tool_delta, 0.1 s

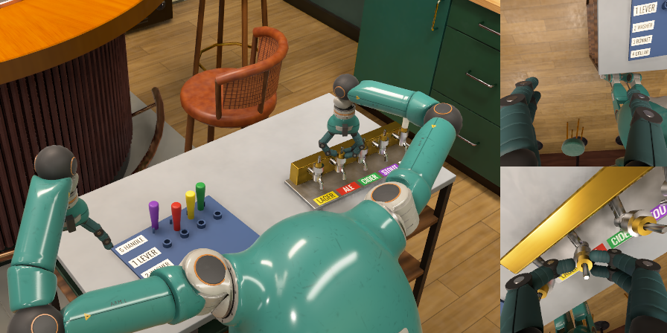R 310 1234 1622, 5 100 -2, 100 -5 1, 18, tips 0 -19 129, 12 16 131, -12 17 131. L -322 1028 992, 1 100 0, 87 -1 50, 126, tips 0 75 145, 12 -74 147, -12 -74 147. Base. Camera 1335, 2 62 78, 100 -4 0

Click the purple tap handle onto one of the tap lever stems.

R500500500500500500502t500499500i500503500m500501500
